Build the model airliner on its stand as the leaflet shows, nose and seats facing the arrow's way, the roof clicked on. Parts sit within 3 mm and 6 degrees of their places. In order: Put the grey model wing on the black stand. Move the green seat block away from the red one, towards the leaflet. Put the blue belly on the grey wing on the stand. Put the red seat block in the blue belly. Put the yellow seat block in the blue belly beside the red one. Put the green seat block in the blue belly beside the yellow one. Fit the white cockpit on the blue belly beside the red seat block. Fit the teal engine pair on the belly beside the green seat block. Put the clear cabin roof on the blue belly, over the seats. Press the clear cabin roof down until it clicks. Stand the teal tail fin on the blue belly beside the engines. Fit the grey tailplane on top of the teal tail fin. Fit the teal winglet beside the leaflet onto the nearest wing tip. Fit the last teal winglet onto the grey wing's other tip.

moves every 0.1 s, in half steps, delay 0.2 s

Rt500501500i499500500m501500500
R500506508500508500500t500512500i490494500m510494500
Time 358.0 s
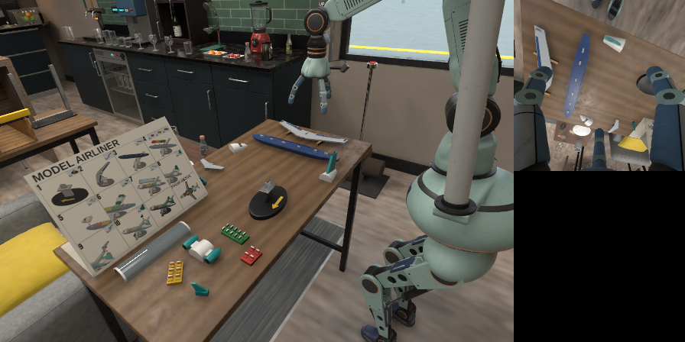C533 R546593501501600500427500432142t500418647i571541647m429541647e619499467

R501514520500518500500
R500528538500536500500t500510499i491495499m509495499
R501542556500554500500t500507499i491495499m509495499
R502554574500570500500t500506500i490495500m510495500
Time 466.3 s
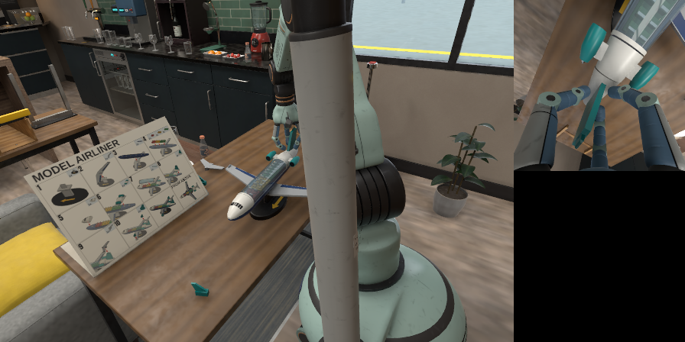C533 R522624483508600497414508550031t500476647i520512646m480512646e526510414

R500478500
R498454500i501500500
R494434500500498500500
R484426501500492500500t500494499i506503500m495503500
R460450500500480500500t500490499i509505500m491505500
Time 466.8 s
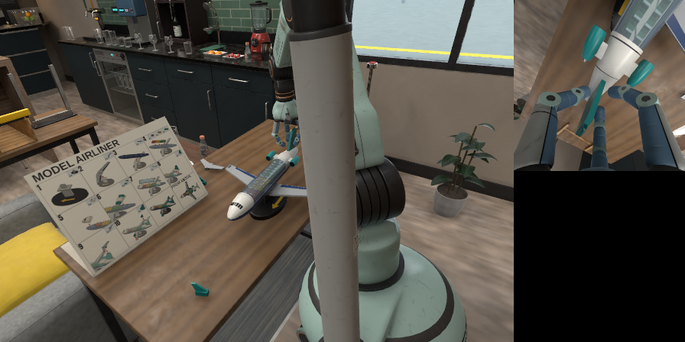C533 R522615483508600497413508549032t500476647i520512646m479512646e526508410

R434484500500468502500t500492500m492504500
R408518500500458502500
R390538501500448504500
R384548505500444504500
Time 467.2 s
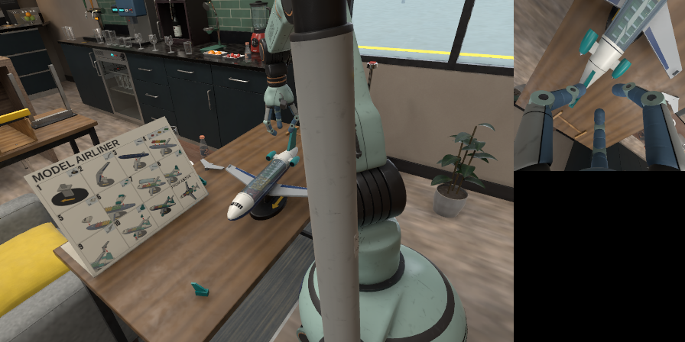C533 R511609482508600499406508533049t500467646i528516646m472516646e523507408

R385550513500442504500
R387550523498442504500
R388550533498440504500
R393550545498442506500
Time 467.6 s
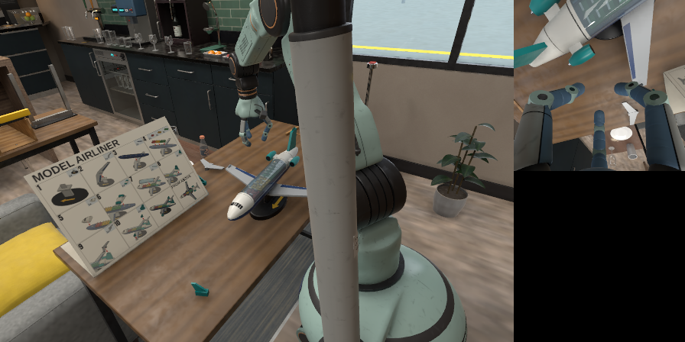C533 R483620485505600501401505485051t500467647i529517646m471517646e512516415

R397550552498442506500
R401550560498442504500
R404550566500444504500
R417552559500452504500
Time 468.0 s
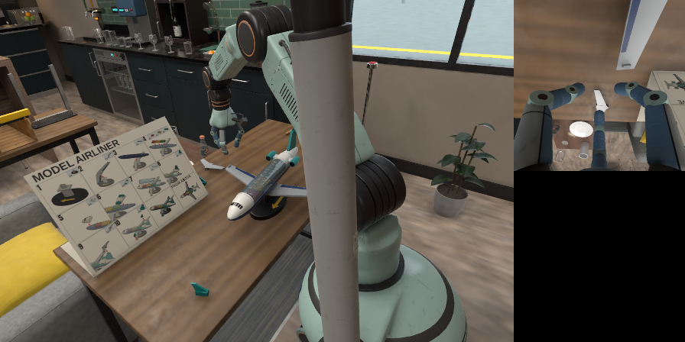C533 R459631495502600500417502444051t500467647i529517646m471517646e499534427

R437552546500462504500
R464548528500478502500
R487540513500490502500
R496522504
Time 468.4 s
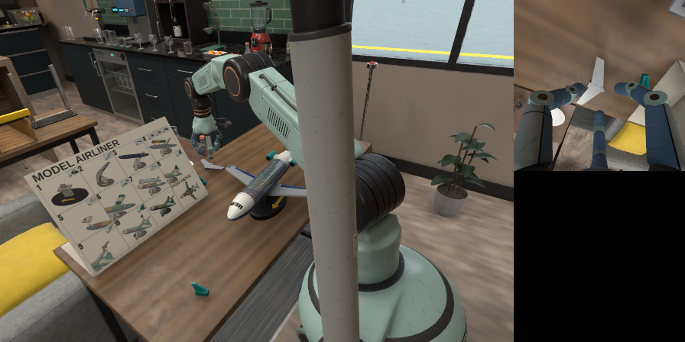C533 R446641505501600500436500423051t500467647i529517646m471517646e492557436

R500506502
hold
hold
hold
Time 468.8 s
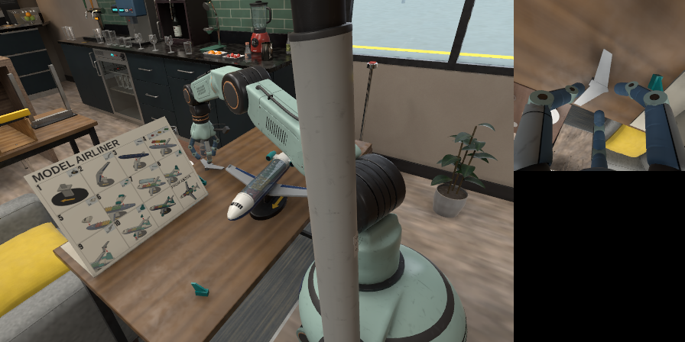C533 R445645505500600500438500422051t500467647i529517646m471517646e491559436

R500514500
R498530500
R498538500
R498536500
R500530498t500504499i496497499m505497499
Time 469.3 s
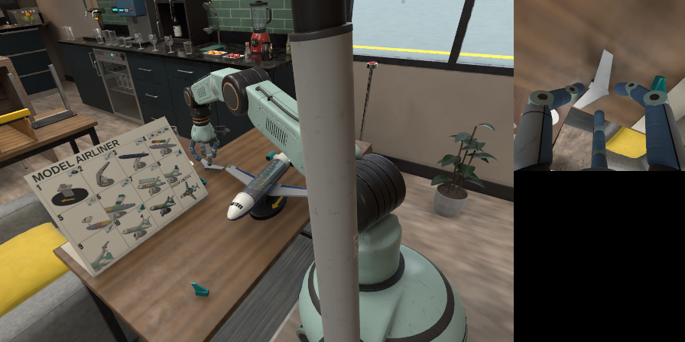C533 R444650506500600500438500422051t500467647i529517646m471517646e491562437

R500520498t500502500i498499500m502499500
R500510500t500503499i496498499m504498499
Rt500499500i501501500m499500500
Ri500500501m500500501
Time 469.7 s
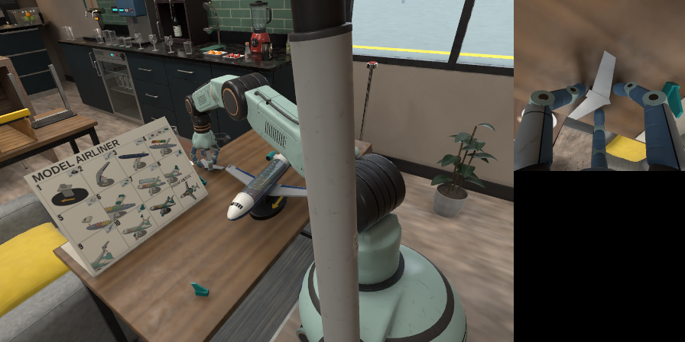C533 R444655505500600500438500422046t500469646i527516646m473515646e490564437

Rt500505501i497498501m504498501
Rt500511501i491495501m510495501
Rt500511500i490494500m510494500
Rt500501498i497498498m503498498
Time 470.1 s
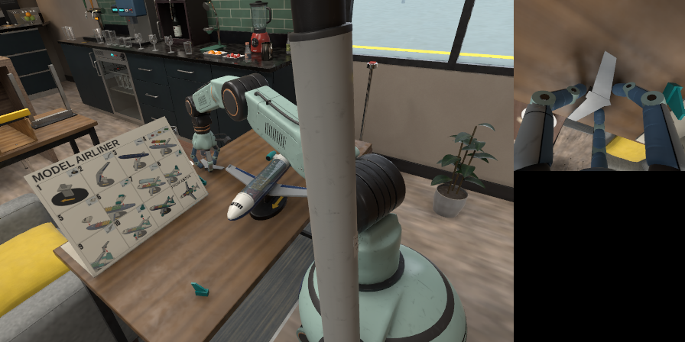C533 R444655505500600500438500422037t500474648i523514647m478513648e491564437

Rt500504497i494495496m506495496
Rt500508495i490493494m510493493
Ri491494496m509494496
hold
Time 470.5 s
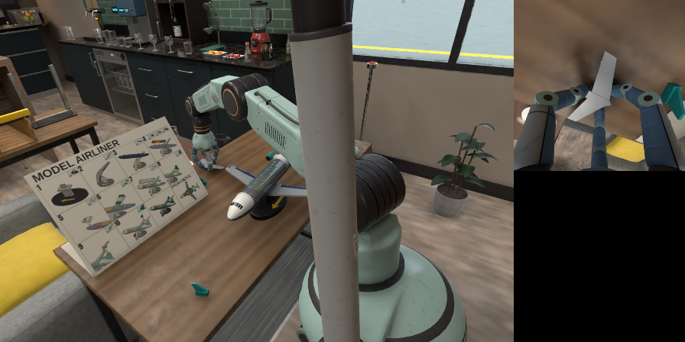C533 R444655505500600500438500422035t500473646i522513646m479512646e491564437

Rm507494497
hold
hold
R502480500500498500500
R510458497
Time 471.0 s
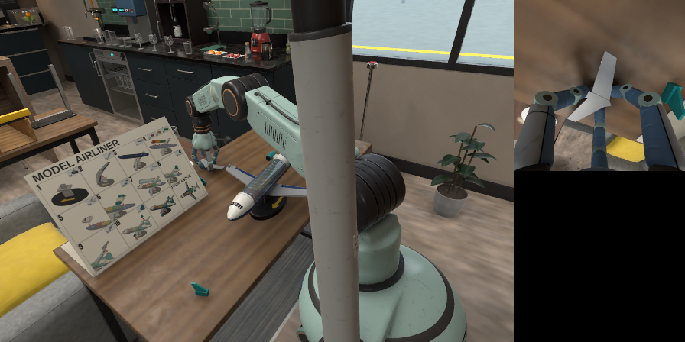C533 R444655505500600500438500422034t500474646i522513646m479512646e491564437

R538444492i493493496m507493496
R565438486500498498500
R587430481500496498500
R597430476500494498500
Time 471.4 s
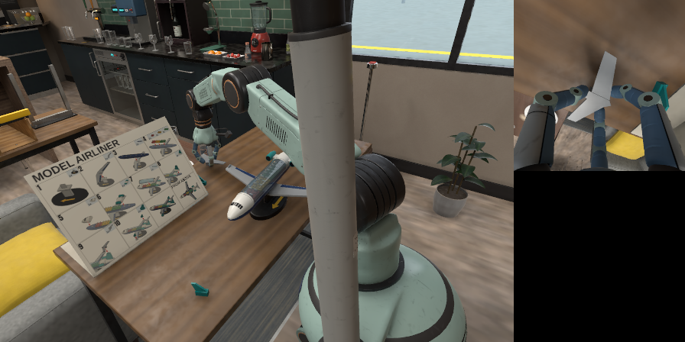C533 R452644504500600500439500421034t500473646i522512645m479512646e495550435

R603428476500494498500
R601432478500496498500
R601432478500496498500
R601430478500494498500i494493497m506493497
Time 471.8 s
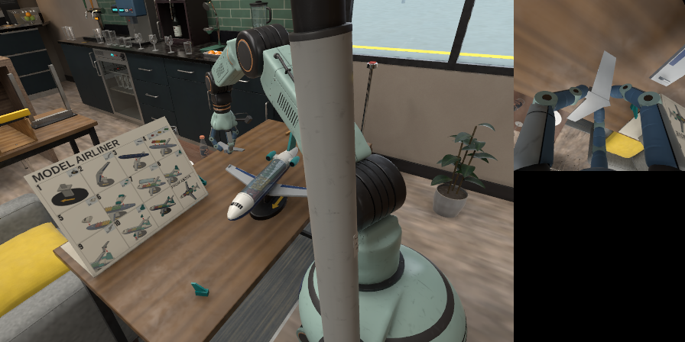C533 R474628499500600501442501419034t500473646i522512645m479512646e507529427

R601430478500494498500
R603428478500496498500
R603428478500496498500
R601430478500494498500
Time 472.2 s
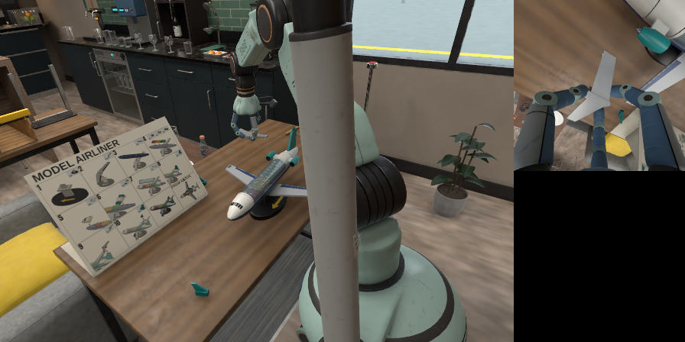C533 R496613494501600502445502417035t500473646i522512645m479511646e519514417

R595436478
R587444481500496498500
R571474486
R552506491500498498500
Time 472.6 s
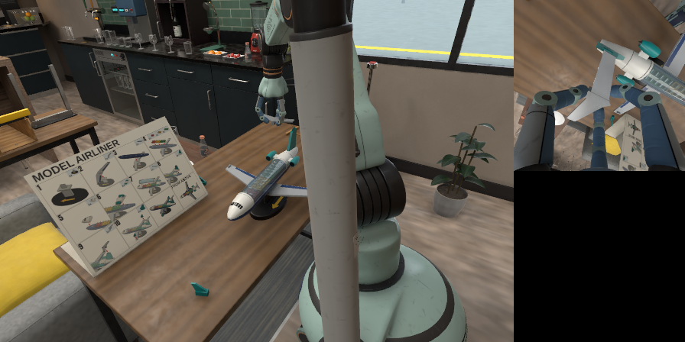C533 R517599489501600502448502415035t500473646i522512645m479511646e528506407

R528528496
R508532500
R500522500500498498500
hold
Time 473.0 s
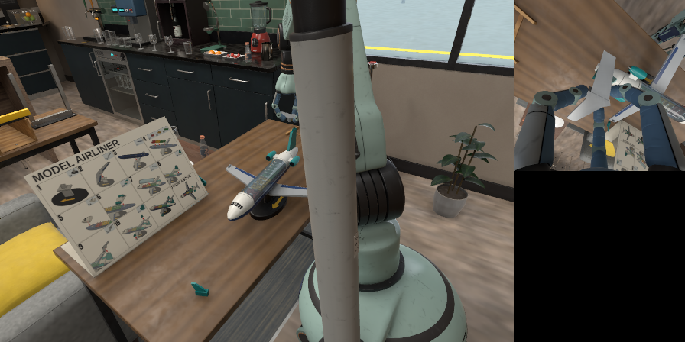C533 R524603488501600502449502414035t500473646i522512645m479511646e529505407

hold
R500500500i495494498m505493497
hold
hold
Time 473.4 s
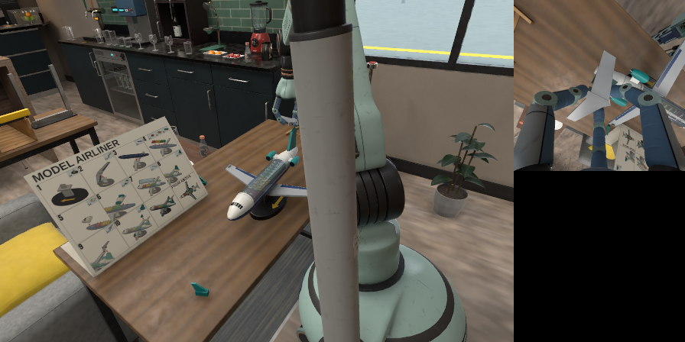C533 R524604488502600502450503414035t500473646i522512645m479511646e529506408

hold
R506508498
R512514495502498502500
R510512495
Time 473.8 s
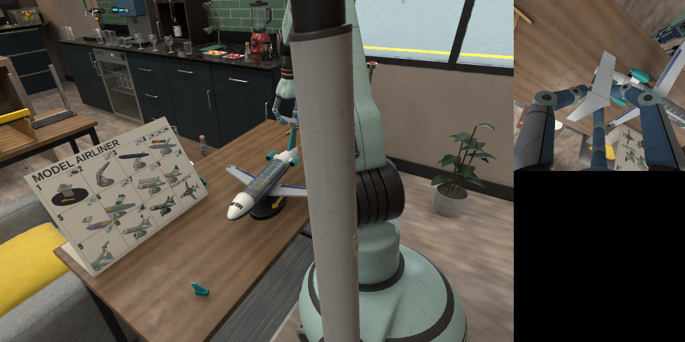C533 R525605488502600502450503414035t500473646i522512646m479511646e529506408

R504506496
R500508498
R500510500
R500512500
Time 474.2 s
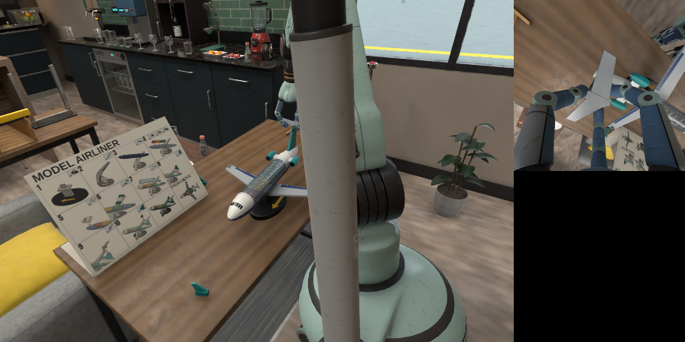C533 R526607487501600503450503413035t500473646i522512646m479511646e530505407

R500510500
R500506500
hold
hold
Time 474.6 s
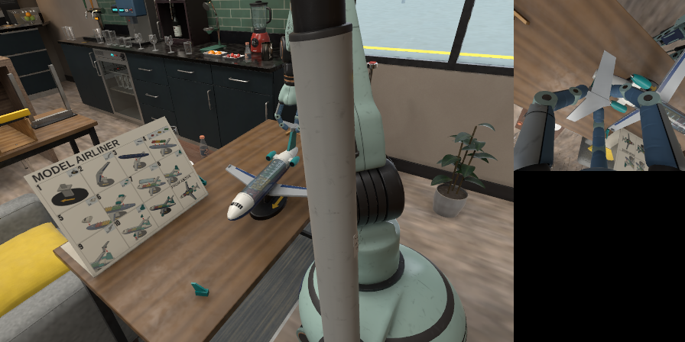C533 R526609487501600503450503413035t500473646i522512646m479511646e530506408

Ri495493497m504493498
hold
hold
Rt500505499i498496499m503497499
Rt500501500i500500501m501500500
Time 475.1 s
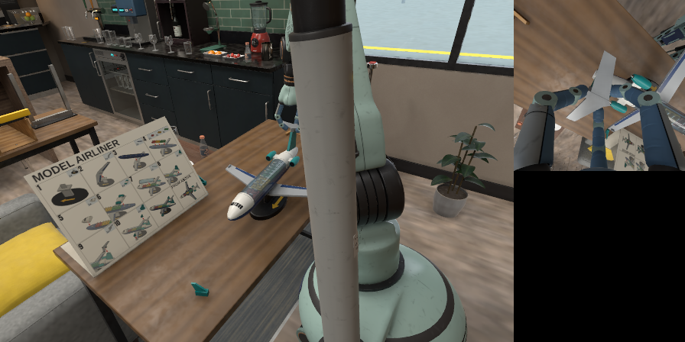C533 R526609487501600503450503413035t500473646i522512646m478511646e530506408

Rt500498500i502501500m499501500
Rt500496500i504502500m496502500
hold
Ri503502500m496502500
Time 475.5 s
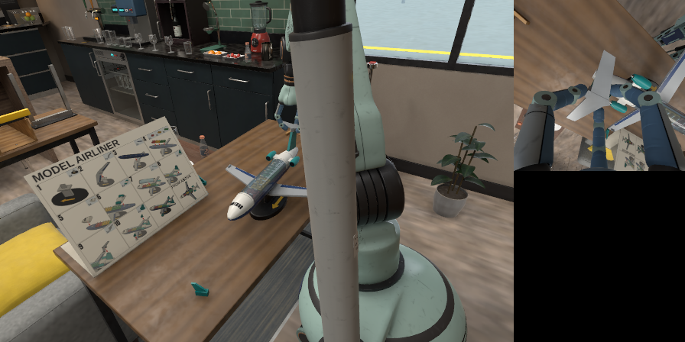C533 R526609487501600503450503413040t500470647i524513646m477512646e530506408

Ri502502500m497502500
Rm498502500
Ri501502500m499502500
Rm499502500
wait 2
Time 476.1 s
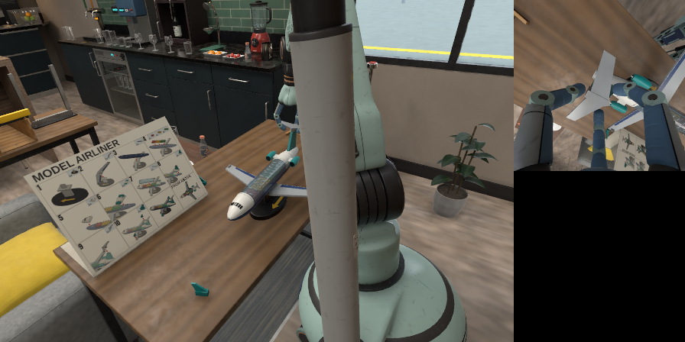C533 R526609487501600503450503413048t500468647i528516646m472516646e530506408

R498480500
R494458502t500506500i496497500m505497500
R478448505t500502500i499499500m501499500
R456454509498500502500t500505499i495497499m506497499
R427486514496502506500t500505500i497498500m504498500
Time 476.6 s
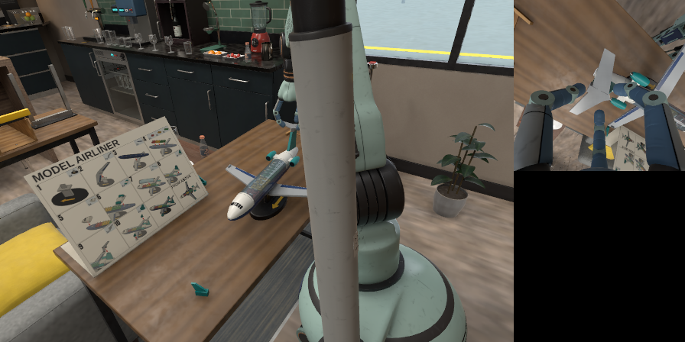C533 R525603488501600503450503413044t500471647i526515646m474515646e529505406

R403520520494502508500
R389540523494500508500t500504501i498499501m503498501
R385548521495500510500t500503500i497498500m503498500
R387550513497502510500i496498500m503498500
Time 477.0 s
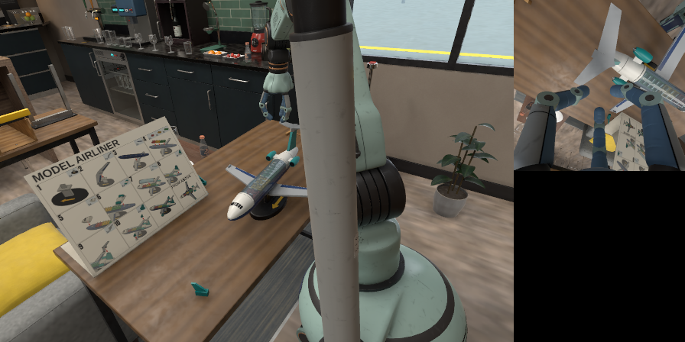C533 R507602491497600500449499414035t500476647i523513646m478513646e524509412

R386552503497502510500i499500500m501499500
R385552493495502510500t500505498i496498498m505497498
R385550485495502510500t500501500i498499500m501499500
R386550475497502510500t500502499i497498499m503498499
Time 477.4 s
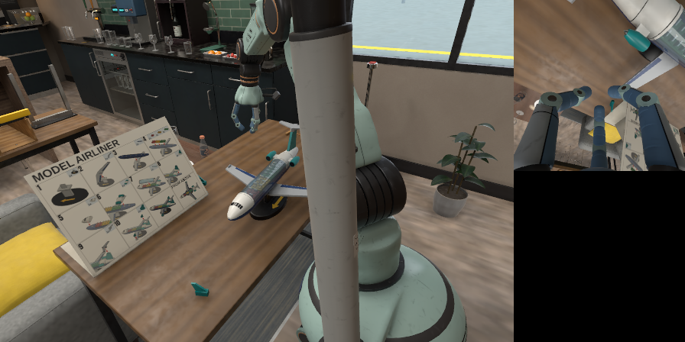C533 R479614492490599496449491415028t500479646i520512646m481511646e514518420

R388552465497502510500t500504499i494496498m506497498
R391552461495502510500t500498501i500500501m499501501
R398554462495500510500t500497501
R418564469496500508500i503502502
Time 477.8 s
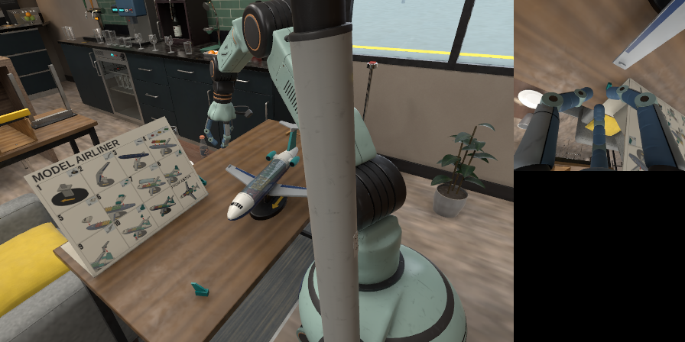C533 R454625484484598492449485416019t500482645i515509645m485508645e504526422

R445570479498502506500
R473562490
R494546496
R500522500
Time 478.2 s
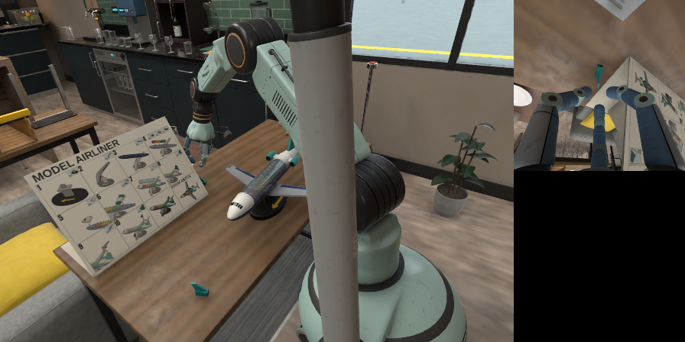C533 R441638479480597490449481416026t500479646i518510646m482511647e496534424

R500506500
hold
hold
hold
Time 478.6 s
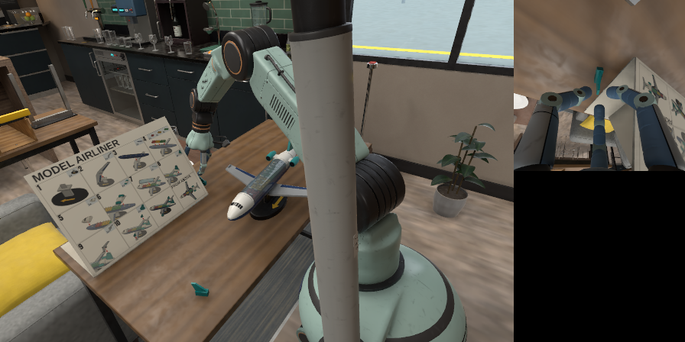C533 R440643479479597490449481416026t500479646i518510647m482511647e495535425

R500516498
R498532494
R498542496
R500544500t500501500m501500500
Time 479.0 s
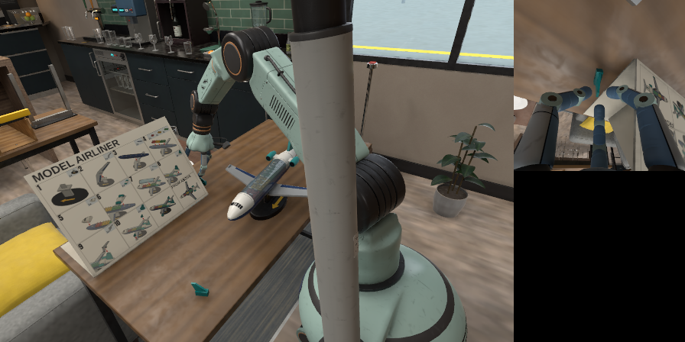C533 R440646478479597490449481416026t500479646i518510647m482511647e495537425

R500536500t500503499i495497498m505497498
R500524500t500502500i498499500m502499500
Rt500503499i496498498m504498498
R500504500t500499501i501501501m499501501
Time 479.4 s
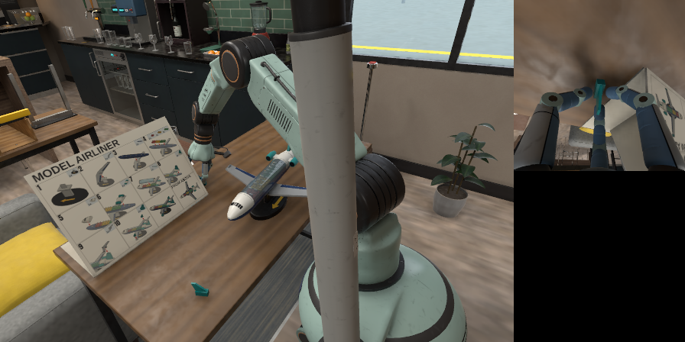C533 R440654478479597490449481416021t500481646i516509646m484509646e493541427

Rt500502500i497498499m503498499
Rt500505498i493496497m507496497
Rt500507497i490494495m510494495
Rt500506497i492495496m508495496
Rt500504498i496497498m504497498
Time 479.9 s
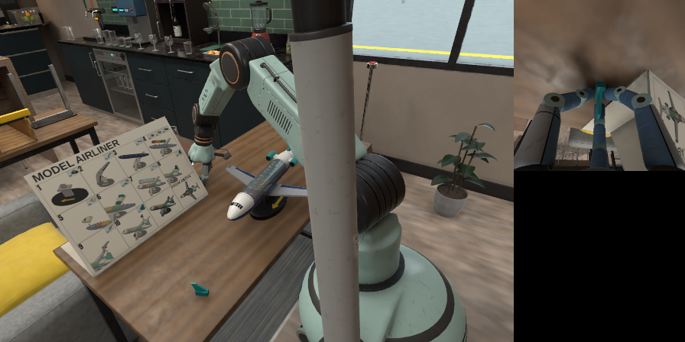C533 R440654478479597490449481416013t500484645i512507644m488507644e493541428

hold
Rt500505498
Ri496497498
Ri496496498m504497498
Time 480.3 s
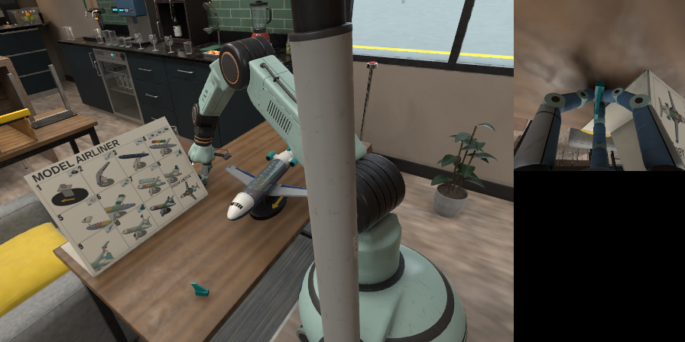C533 R440654478479597490449481416010t500485645i510507644m490506644e493541428

R500496500
R500480500500502500500m505497498
R504462500500506500500t500506498i495496497
R514444497502524500500
R524434497502544498500
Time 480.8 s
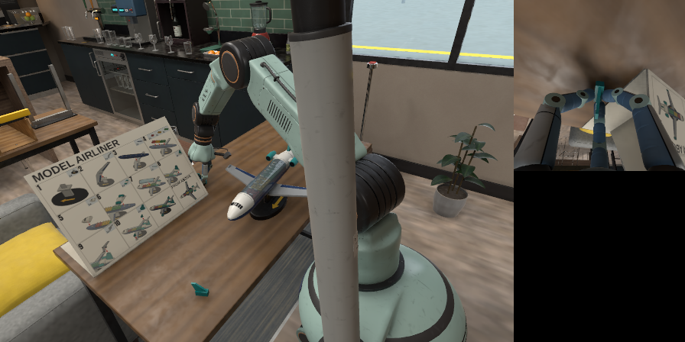C533 R440651479479597491448481417010t500484645i511506644m490506644e494538426

R532438496504560498500
R536454496504568496500
R538464496502574496500
R538472496502576494500
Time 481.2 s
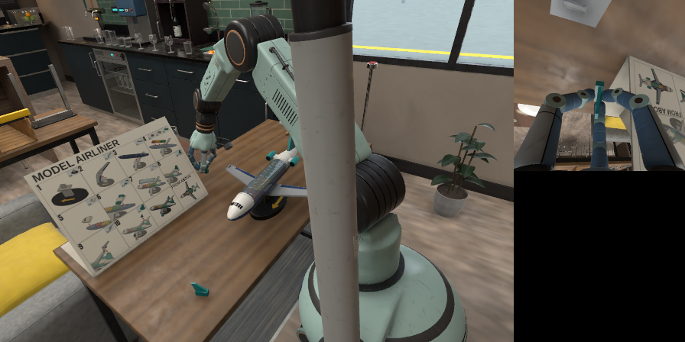C533 R446638478479598501421483440010t500485645i511506644m490506644e500525418

R538478496502574494500
R536480496500574494500i495495497m504496497
R536482496500574494500
R536480496500576494500
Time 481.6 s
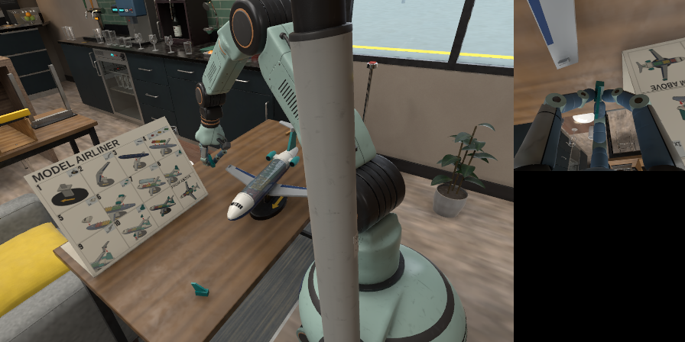C533 R455632478487598513401488492010t500485645i511506644m490506644e503518412

R536480498498576494500
R538482498498576494500
R536492498496570494500
R532500498496562496500t500506497i496495497m503496498
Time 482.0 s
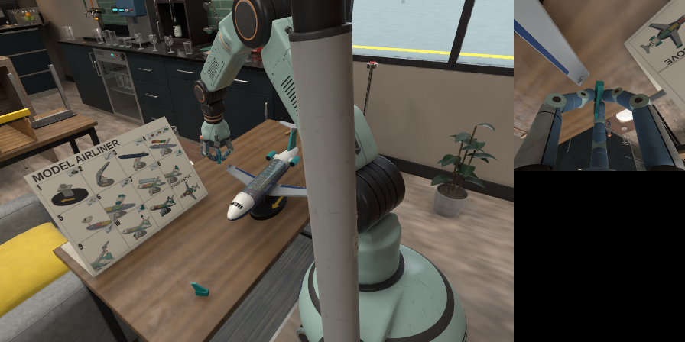C533 R464628477501599516416493553010t500485645i511506644m490506644e505515409

R520514499498542496500
R508524500498520498500
R502516500500506500500
hold
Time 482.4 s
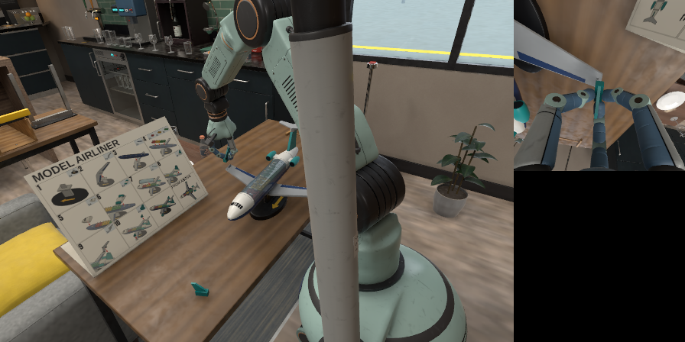C533 R469630477509599512437496578010t500484645i511506644m490505644e504517411

R500500500
hold
hold
hold
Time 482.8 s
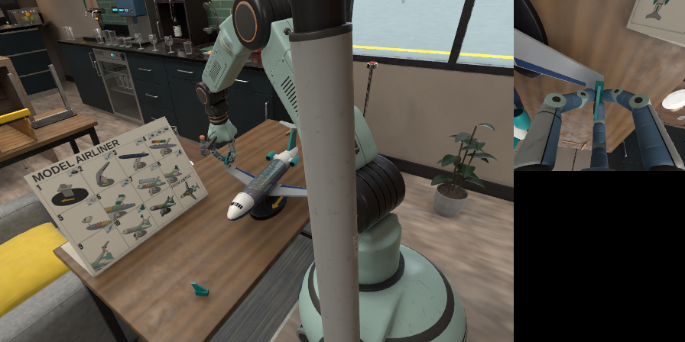C533 R469631477508599513438495578010t500484645i511506644m490505644e504517412

hold
R502506504494504498500
R504512508490506499500m503497499
R504512508490504501500
R504506504494502500500
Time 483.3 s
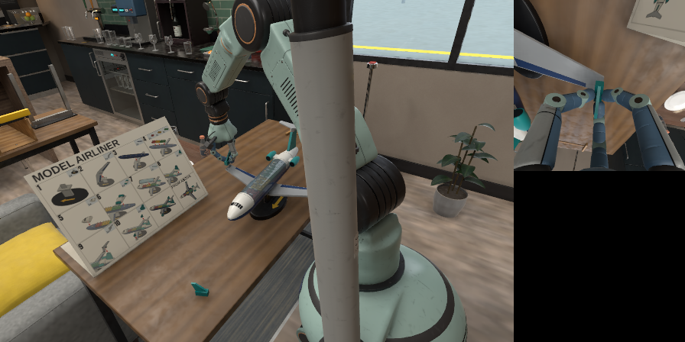C533 R470632477509599508440499580010t500484645i511506644m490505644e503519414

R502506500
R500510500
R498512500
R500512500
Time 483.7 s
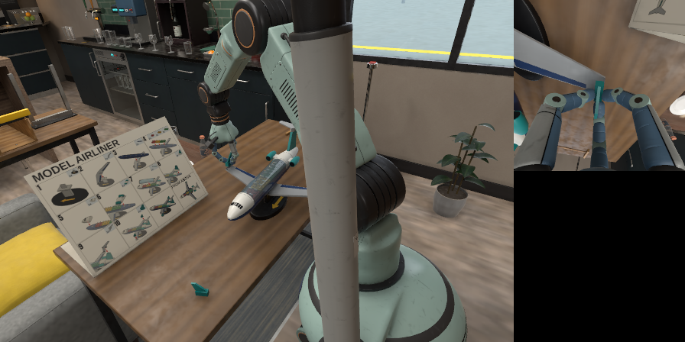C533 R470634478509599506440501580010t500484645i511506644m490505645e503520415

R498508498
R498504496500498500500
Rt500507496i497495498
hold
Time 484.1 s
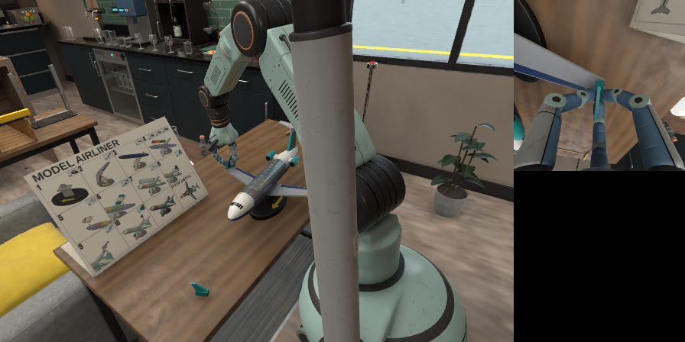C533 R470636478509599506440501580010t500484645i511506644m490505645e502521416

hold
hold
hold
Rt500503499i498497499m501499499
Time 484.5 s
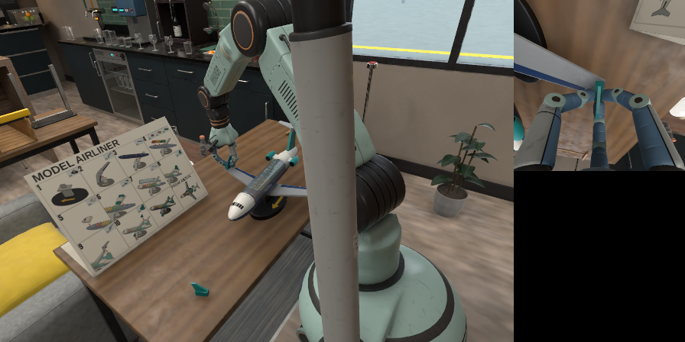C533 R470636477509599506440501580010t500485645i511506644m490505645e502521416

Rt500500501i499500500m501500500
Rt500498500i502501500m498501500
Rt500496499i504502500m496502500
hold
Ri504502500m496502500
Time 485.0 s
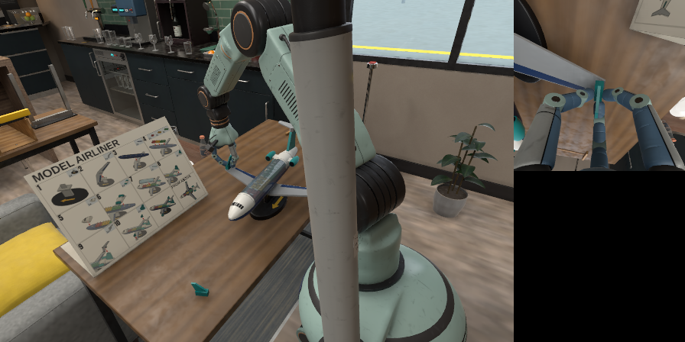C533 R470636477509599506440501580016t500481645i513507645m487507645e502521416

Rt500498501i504502501m495503501
Ri504503502m495503502
Rt500498502
Ri502502501m498502501
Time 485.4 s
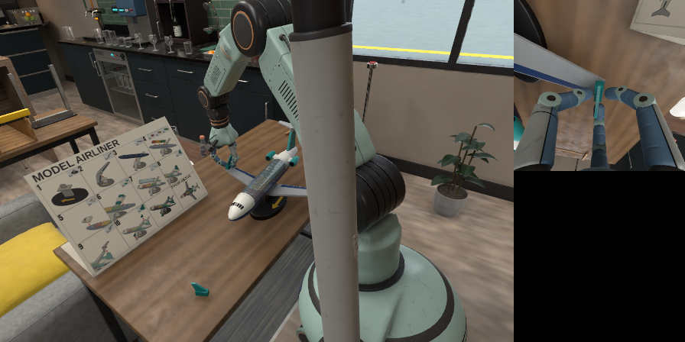C533 R470636477509599506440501580024t500479645i517509645m483509645e502521416

Rm499501500
Rt500499500m499501500
hold
R500490502
R502470506
R502448504
